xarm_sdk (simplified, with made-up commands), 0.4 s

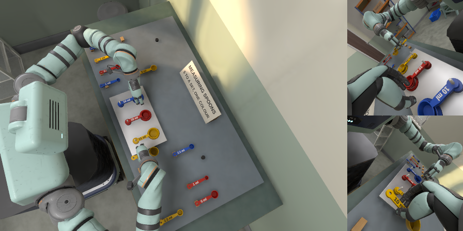R 453 -169 95, 0 0 -100, 10 100 0, 9, tips 13 29 104, 18 51 105, 3 51 105. L 523 69 96, 0 -3 -100, 2 100 -3, 24, tips 12 -21 104, 18 -58 105, 3 -58 105. Base. Camera 478 -265 898, 19 24 -95, 90 -42 8
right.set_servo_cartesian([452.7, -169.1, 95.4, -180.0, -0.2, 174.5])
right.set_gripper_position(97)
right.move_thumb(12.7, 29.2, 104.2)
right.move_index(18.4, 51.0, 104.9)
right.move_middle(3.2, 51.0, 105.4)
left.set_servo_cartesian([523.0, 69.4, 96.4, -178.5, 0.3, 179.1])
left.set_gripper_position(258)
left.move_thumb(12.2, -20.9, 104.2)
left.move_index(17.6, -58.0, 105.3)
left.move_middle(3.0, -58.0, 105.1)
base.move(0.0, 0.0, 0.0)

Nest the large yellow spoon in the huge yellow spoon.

right.set_servo_cartesian([479.7, -103.3, 96.4, -180.3, 0.0, 179.4])
right.set_gripper_position(0)
right.move_thumb(13.7, 42.5, 99.5)
right.move_index(17.7, 43.0, 102.2)
right.move_middle(3.4, 45.7, 103.4)
left.set_servo_cartesian([576.6, 155.2, 96.1, -179.6, 0.1, 179.4])
left.set_gripper_position(256)
left.move_thumb(12.4, -21.4, 104.2)
left.move_index(17.3, -57.2, 105.3)
left.move_middle(3.0, -57.4, 105.2)
base.move(0.1, 0.1, 0.0)
